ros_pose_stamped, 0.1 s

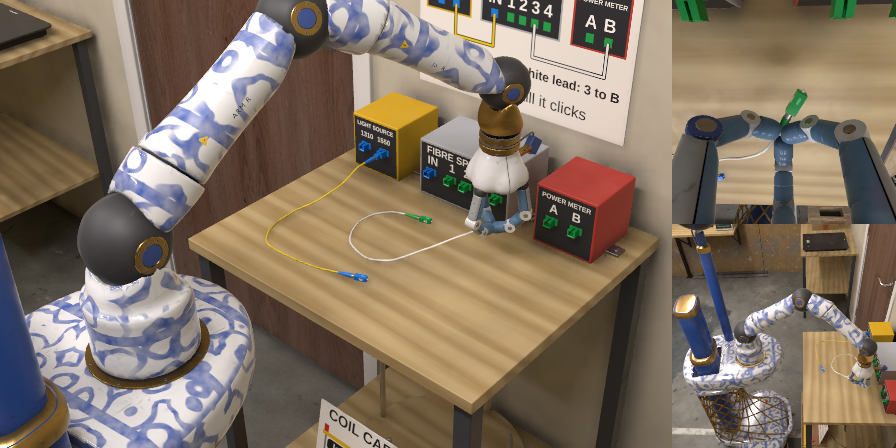R 569 -233 67, 2 2 -100, -63 -77 -3, 3, tips 0 -12 132, 3 4 133, -9 5 131. Base. Camera -520 -758 868, 67 51 -55, 58 -81 -4
pose: {position: {x: 0.5694, y: -0.2329, z: 0.0674}, orientation: {x: -0.942, y: 0.335, z: -0.004, w: 0.013}}
gripper: {position: 0.0025}
thumb: {thumb_x: 0.0000, thumb_y: -0.0124, thumb_z: 0.1323}
index: {index_x: 0.0035, index_y: 0.0038, index_z: 0.1326}
middle: {middle_x: -0.0091, middle_y: 0.0047, middle_z: 0.1314}
base: {forward: 0.0000, left: 0.0000, turn_left: 0.000}

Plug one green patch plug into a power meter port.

pose: {position: {x: 0.5745, y: -0.2771, z: 0.0662}, orientation: {x: -0.975, y: 0.218, z: -0.010, w: 0.029}}
gripper: {position: 0.0000}
thumb: {thumb_x: 0.0000, thumb_y: -0.0091, thumb_z: 0.1306}
index: {index_x: -0.0002, index_y: 0.0003, index_z: 0.1292}
middle: {middle_x: -0.0068, middle_y: 0.0036, middle_z: 0.1300}
base: {forward: 0.0002, left: -0.0001, turn_left: 0.000}
